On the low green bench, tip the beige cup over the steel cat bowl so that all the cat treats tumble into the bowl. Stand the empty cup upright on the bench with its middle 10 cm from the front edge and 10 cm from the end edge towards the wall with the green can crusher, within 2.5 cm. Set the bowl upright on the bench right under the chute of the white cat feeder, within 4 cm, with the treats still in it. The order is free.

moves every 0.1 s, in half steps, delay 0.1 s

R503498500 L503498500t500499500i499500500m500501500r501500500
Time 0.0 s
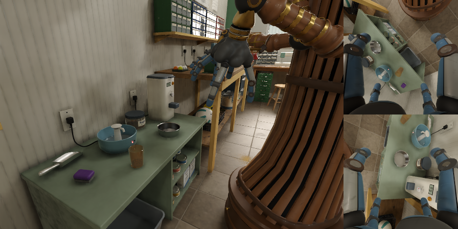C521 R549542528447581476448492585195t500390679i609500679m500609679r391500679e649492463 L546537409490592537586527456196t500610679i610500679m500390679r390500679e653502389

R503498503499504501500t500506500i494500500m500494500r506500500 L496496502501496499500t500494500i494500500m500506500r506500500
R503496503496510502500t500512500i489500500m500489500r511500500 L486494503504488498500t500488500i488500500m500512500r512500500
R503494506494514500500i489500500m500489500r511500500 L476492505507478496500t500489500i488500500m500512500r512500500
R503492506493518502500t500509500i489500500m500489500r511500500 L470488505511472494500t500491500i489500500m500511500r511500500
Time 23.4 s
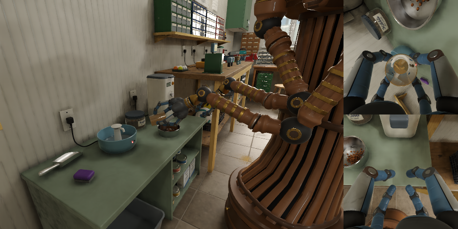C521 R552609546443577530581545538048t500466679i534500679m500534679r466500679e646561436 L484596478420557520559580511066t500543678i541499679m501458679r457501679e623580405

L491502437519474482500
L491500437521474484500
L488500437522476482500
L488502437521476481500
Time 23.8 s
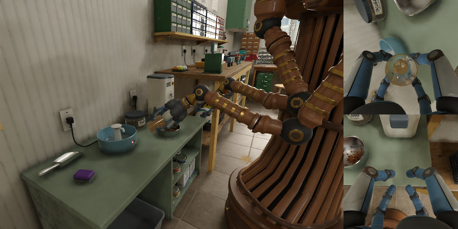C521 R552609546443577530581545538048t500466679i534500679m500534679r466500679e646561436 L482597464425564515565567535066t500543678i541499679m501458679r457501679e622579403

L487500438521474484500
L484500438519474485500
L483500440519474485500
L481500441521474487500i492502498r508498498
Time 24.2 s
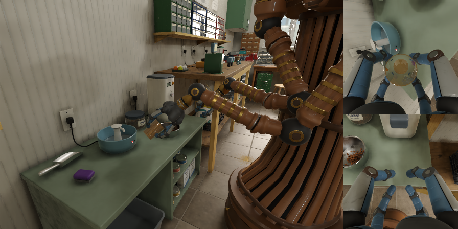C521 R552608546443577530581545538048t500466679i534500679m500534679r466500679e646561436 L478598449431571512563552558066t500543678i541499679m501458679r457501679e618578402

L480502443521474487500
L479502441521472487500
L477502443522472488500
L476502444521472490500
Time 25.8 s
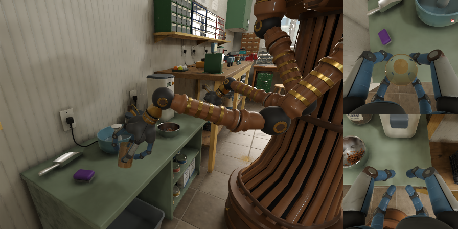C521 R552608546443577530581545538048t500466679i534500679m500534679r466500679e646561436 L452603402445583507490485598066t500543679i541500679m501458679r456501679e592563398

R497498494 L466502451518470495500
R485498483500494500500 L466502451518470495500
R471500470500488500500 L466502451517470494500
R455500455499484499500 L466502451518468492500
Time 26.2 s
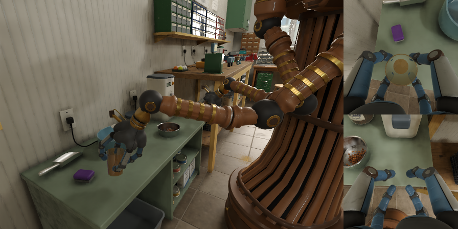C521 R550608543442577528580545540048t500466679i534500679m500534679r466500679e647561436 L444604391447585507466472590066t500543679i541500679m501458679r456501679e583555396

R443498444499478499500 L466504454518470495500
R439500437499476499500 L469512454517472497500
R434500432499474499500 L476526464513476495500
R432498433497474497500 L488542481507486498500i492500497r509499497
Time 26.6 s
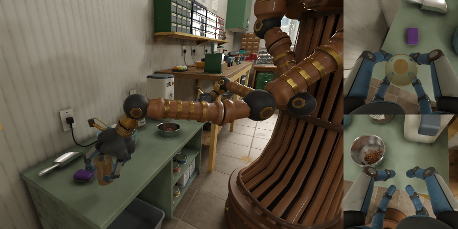C521 R537609529440578518573544552048t500466679i534500679m500534679r466500679e648564440 L436607381450586507446462575066t500543679i541500679m501458679r456501679e574546392

R435498435497474497500 L498550493
R443500441499476499500e482524527 L503544500
R452498452499482499500 L503530503
R467498468500488500500 L503522500
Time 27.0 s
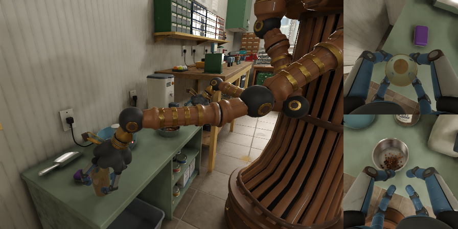C521 R523609515440580507563542565048t500466679i534500679m500534679r466500679e644569446 L435617379450586507443461572066t500543679i541500678m501458679r456502679e573545391

R482498481499492501500 L503514500500500500500t500497499i496501499m499504499r505499499
R494498492 L503506500t500499500i499500500m500501500r501500500
R500498500499498501500 Lt500501500i501500500m500499500r499500500
Lt500501500i502500500m499498500r498500500
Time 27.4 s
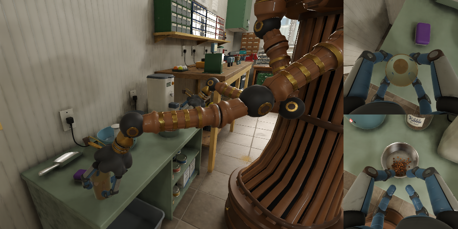C521 R519609511440580503560543567048t500466679i534500679m500534679r466500679e644570447 L435620379450586507443461572066t500544679i542500679m502458679r456502679e572544390

Lt500502500i502500500m499497500r497499500
L503498500t500502500i503500500m500497500r497499500
Lt500508500i509500500m500491500r492499500
Lt500513500i514500500m499487500r488499500
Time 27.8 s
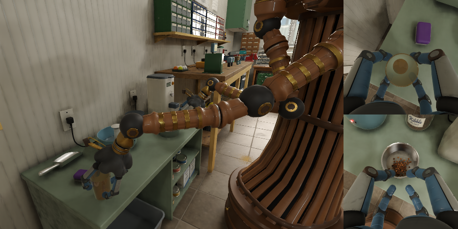C521 R519609511439580503560543568048t500466679i534500679m500534679r466500679e644570447 L435621379450586507443461572072t500546679i544500679m501455679r453502679e573544390

Lt500514500i516500500m499485500r486499500
Lm499489500
hold
hold
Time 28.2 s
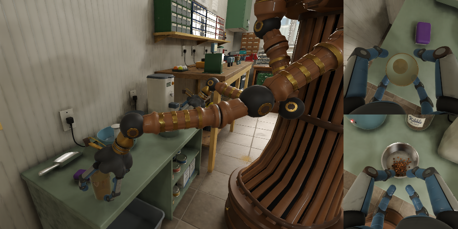C521 R519609511439580503560543568048t500466679i534500679m500534679r466500679e644570447 L435621379450586507443461572102t500561679i560500679m500440679r439501679e573544390

hold
hold
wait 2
R497512500 L507482498
R493524499 L511464500
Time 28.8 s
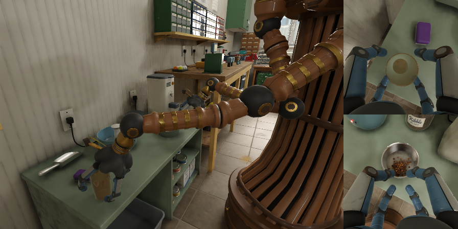C521 R518610511440580503560543568048t500466679i534500679m500534679r466500679e644570448 L435619379450586507443461572103t500561679i561500679m500439679r438501679e573545391

R490530499 L517446500
R490534499t500502500i498500500m500498500r502500500 L521434498
R493534499t500503499i495500498m500496498r505500498 L532434498499500504500
R494530500t500502500i498500500m500498500r502500500 L544436497499500510500
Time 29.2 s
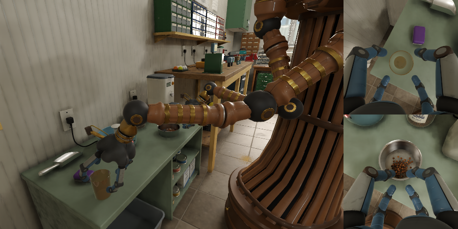C521 R516618511440580503560543568045t500468679i532500679m500532678r468500679e643571449 L440606378448585507443460572104t500562679i561500679m500439679r438501679e579552394

R494524500t500502499i496500499m500497499r504500499 L558442497499500516500
R494520500t500500501i501500501m500501501r499500501 L566448497496500518500
R494520500 L565456498496500518500
R496520499 L557460498498500517500
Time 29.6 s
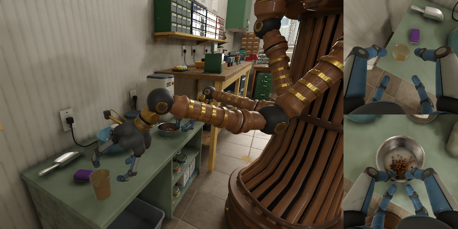C521 R514623511439580503560543568043t500469679i531500679m500531678r469500679e643571450 L454594378437578505449454573104t500562679i561500679m500439679r438501679e596567396

R496520499 L542470499499500513500
R496516502 L528482499497500509500
R499510501 L514490500
hold
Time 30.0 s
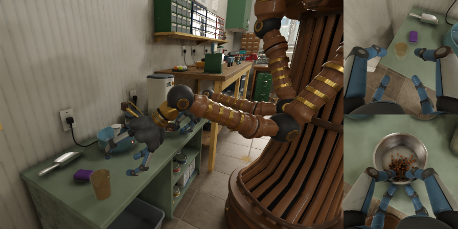C521 R513627511439580503560543568043t500469679i531500679m500532679r469500679e642572451 L460589378432573503452452574104t500562679i561500679m500439679r438501679e604572396

hold
Rt500503499i498500500m500498500r502500500 L501500499
Rt500509499i492500500m500493500r508500500
Rt500513500i488500500m500488500r512500500
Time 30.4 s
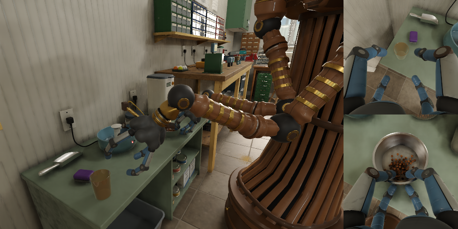C521 R513627511439580503560543568039t500472679i530500679m500530679r470500679e642572451 L460589378432573504452452574104t500562679i561500679m500439679r438501679e604572396

Rt500511500i488500500m500488500r512500500
R501500499t500501500i497500499m500498499r503500499
Rt500505498i492500497m500493497r508500497
Rt500503498i495500497r505500497
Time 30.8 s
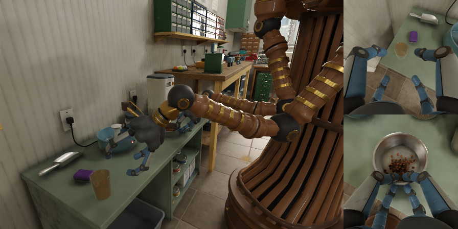C521 R513627511439580503560543568022t500480679i520500678m500521678r480500678e642572451 L460589378432573504452452574104t500562679i561500679m500439679r438501679e604572396

R501498501m500495499
R501496501r504499498
R501484501t500503499i497501499m501497499r505499498
R500470500i496501498
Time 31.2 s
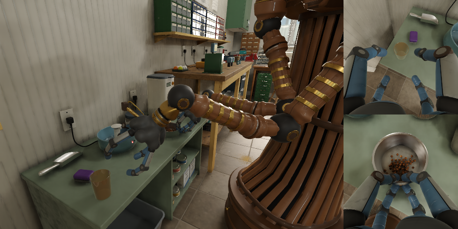C521 R513626511440580503560543568016t500482678i517499677m499518678r482502678e642572451 L460589378432573504452452574104t500562679i561500679m500439679r438501679e604572396

R501466499
R503470500m501496498r505498498
R501482501i496501498
R501492501t500503498i495501497m501495497r506498497
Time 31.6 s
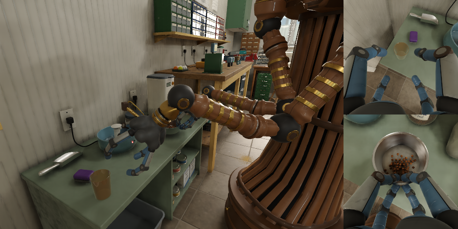C521 R513620511440580503560543568014t500483678i516499677m499517677r484502677e642572451 L460589378432573504452452574104t500562679i561500679m500439679r438501679e604572396

Rt500504498i494501497m501495497r506498497
hold
R501498501
R506498511500504500500
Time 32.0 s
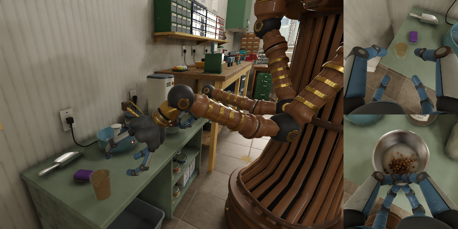C521 R514620511440580503560543568011t500484677i515499676m499515676r485502677e642572451 L460589378432573504452452574104t500562679i561500679m500439679r438501679e604572396

R515500525499508499500e491496492
R525500540500512497500
R533500553500516494500
R540500565498520493500
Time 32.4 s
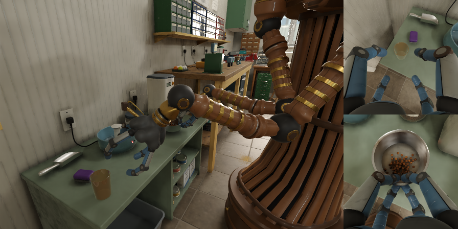C521 R519620520443582508567541562011t500484677i515499676m499515676r485502677e640571449 L460589378432573504452452574104t500562679i561500679m500439679r438501679e604572396

R543500574498524496500
R546500577498526496500e499512521
R546500577498526496500e504516528
R545500578501524499500e492508514
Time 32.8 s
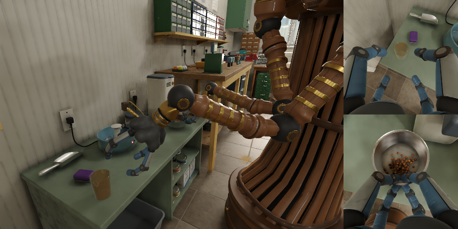C521 R528621537448584517579539547011t500484677i515499676m499515676r485502677e639573453 L460589378432573504452452574104t500562679i561500679m500439679r438501679e604572396

R543502574501522499500e493508516
R530506561500520500500e505516532
R513508551501514501500e501516534
R497512535501508501500
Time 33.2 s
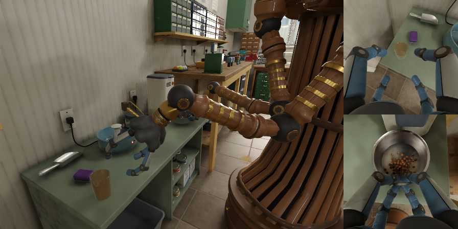C521 R535622551451584524585539535011t500484677i515499676m499515676r485502677e638576458 L460589378432573504452452574104t500562679i561500679m500439679r438501679e604572396

R486518520
R486518509i496501498
R493514502
R500506500
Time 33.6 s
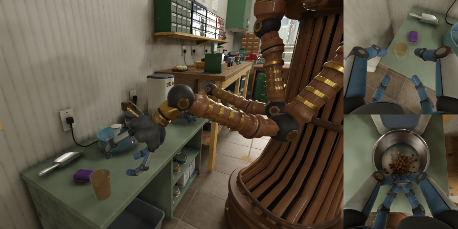C521 R532627555452584525586539534011t500484677i515499677m499515676r485502677e637578461 L460589378432573504452452574104t500562679i561500679m500439679r438501679e604572396

hold
hold
hold
hold
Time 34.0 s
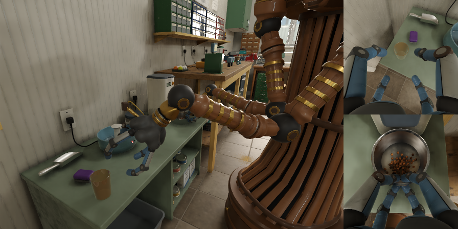C521 R532627554452584525585539534011t500484677i515499677m499515676r486502676e637578461 L460589378432573504452452574104t500562679i561500679m500439679r438501679e604572396

R503498500
hold
R500498500
hold
hold
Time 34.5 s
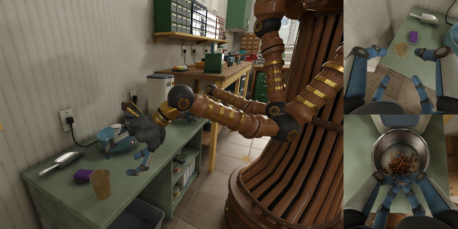C521 R532627554452584525585539534011t500484677i515499677m499515676r485502676e637578461 L460589378432573504452452574104t500562679i561500679m500439679r438501679e604572396

hold
Rt500501499i498501499m501498499r502499499
Rt500501500i499500500m500499500r501500500
Rt500499500i501500500m500501500r499500500
Rt500498500i502500500m500502500r498500500
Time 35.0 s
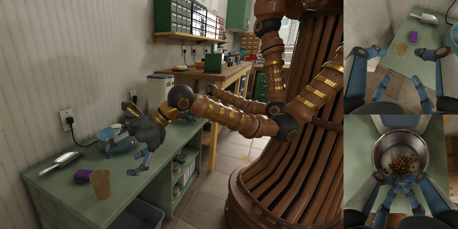C521 R532627555452584525585539534013t500483678i516498677m499515676r485502677e637578461 L460589378432573504452452574104t500562679i561500679m500439679r438501679e604572396

Rt500497500i503500500m500503500r497500500
Rt500497500i503500500m500504500r496500500
Rt500491501i509501501m501510502r490499501
Rt500488501i512501502m501513503r487499502
Ri512501502r488498502
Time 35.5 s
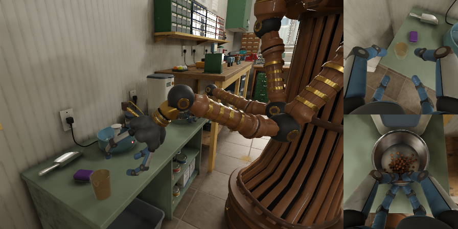C521 R532627554451584525585539534030t500475678i523499677m499524677r476501677e637578461 L460589378432573504452452574104t500562679i561500679m500439679r438501679e604572396

Ri508501501m501507501
Rt500498500
Rt500499500m500502500
R504494498r499500500
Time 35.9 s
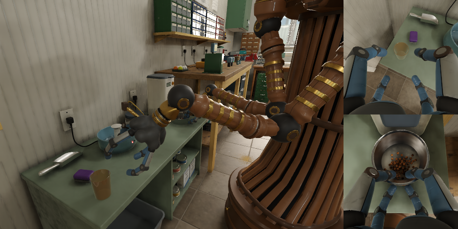C521 R532627554451584525585539534042t500469679i531500678m500531678r469500679e637578461 L460589378432573504452452574104t500562679i561500679m500439679r438501679e604572396

R506480497
R508464494
R513450493
R517442491501500501500
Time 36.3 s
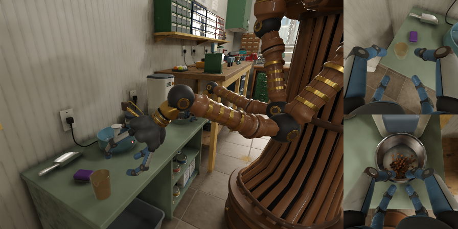C521 R534619553451584525585539534043t500469679i531500679m500531678r468500679e637577460 L460589378432573504452452574104t500562679i561500679m500439679r438501679e604572396

R524434489502500504500
R525430488504500507500
R525432488506500508500
R524442489504500507500
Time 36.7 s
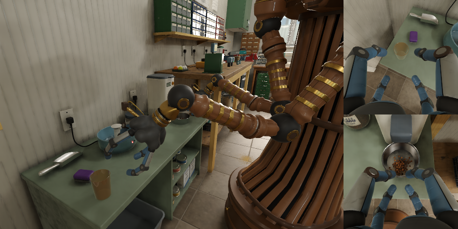C521 R539604551447580528583542536043t500469679i531500679m500531678r468500679e641574455 L460589378432573504452452574104t500562679i561500679m500439679r438501679e604572396

R515458493503500506500
R508476497
hold
R503498500
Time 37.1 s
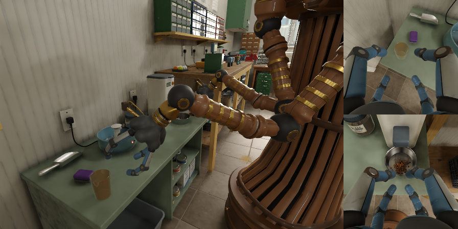C521 R541598550445579529582544536043t500469679i531500679m500531678r468500679e643573453 L460589378432573504452452574104t500562679i561500679m500439679r438501679e604572396

hold
hold
hold
hold
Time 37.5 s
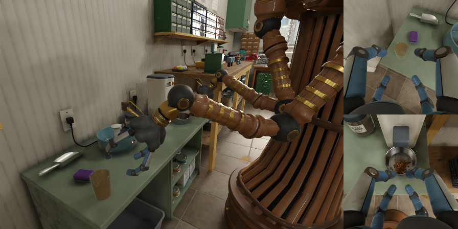C521 R541598550446579529582544536043t500469679i531500679m500531678r468500679e643573452 L460589378432573504452452574104t500562679i561500679m500439679r438501679e604572396

hold
hold
hold
hold
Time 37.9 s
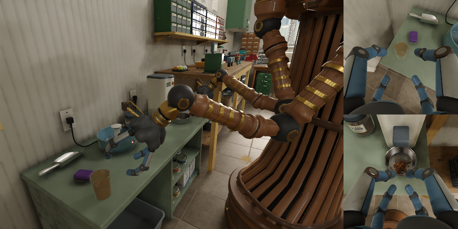C521 R541598550446579529582544536043t500469679i531500679m500531678r468500679e643573452 L460589378432573504452452574104t500562679i561500679m500439679r438501679e604572396

done
